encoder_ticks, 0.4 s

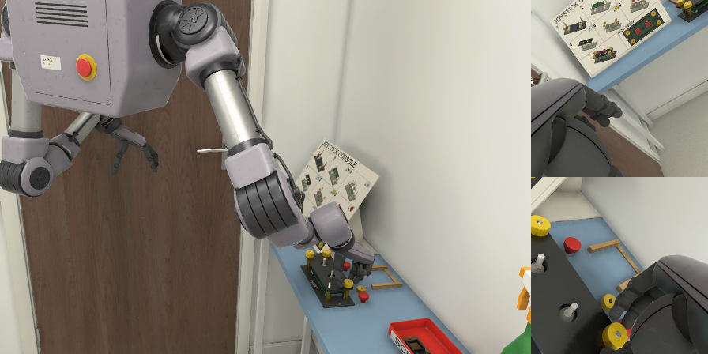R joints -36 37 99 -3 -36 60, 283 -504 863, -1 0 -100, 87 -48 0, 29, tips 15 25 124, 22 69 125, 5 69 125, -12 42 60, -27 38 54. L joints -17 -1 139 25 -94 -38, 319 189 1018, 0 -1 -100, -70 72 0, 96, tips 15 12 123, 26 -105 124, 5 -106 125, -16 -106 122, -40 -102 103. Torso joints 615. Base. Camera -721 -684 1484, 87 37 -34, 41 -91 6
1642,2465,3172,2016,1640,2729,29,15,25,124,22,69,125,5,69,125,-12,42,60,-27,38,54,1851,2031,3632,2331,976,1610,96,15,12,123,26,-105,124,5,-106,125,-16,-106,122,-40,-102,103,615,0,0,2048

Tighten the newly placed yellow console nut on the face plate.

1608,2606,3170,2523,1812,2098,30,15,24,125,22,70,125,5,69,125,-12,41,66,-27,37,59,1851,2029,3632,2329,975,1608,96,15,12,123,26,-105,124,5,-106,125,-16,-106,122,-40,-102,103,615,0,0,2048
